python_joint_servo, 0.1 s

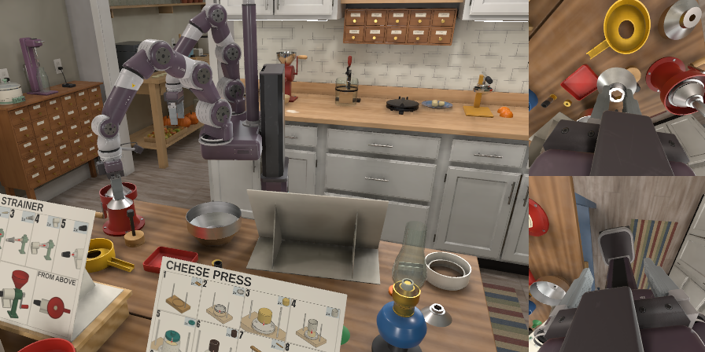R joints -33 0 6 133 0 39 33, 284 -37 1107, 0 0 -100, 0 -100 0, 94. L joints 49 25 23 93 -1 39 -17, 333 508 1012, -1 0 -100, 52 -85 -1, 27. Torso joints 781. Base. Camera -248 1644 1588, 9 -91 -40, -100 -9 -1
right.servo_j([-0.581, 0.008, 0.111, 2.326, 0.005, 0.687, 0.577])
right.gripper.move(0.094)
left.servo_j([0.859, 0.430, 0.407, 1.616, -0.017, 0.684, -0.295])
left.gripper.move(0.027)
torso.move(0.781)
base.move(0.000, 0.000, 0.000)

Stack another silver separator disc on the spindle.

right.servo_j([-0.581, 0.008, 0.111, 2.327, 0.007, 0.686, 0.575])
left.servo_j([0.752, 0.348, 0.398, 1.673, -0.006, 0.725, -0.257])
left.gripper.move(0.000)
base.move(0.000, 0.000, -0.001)
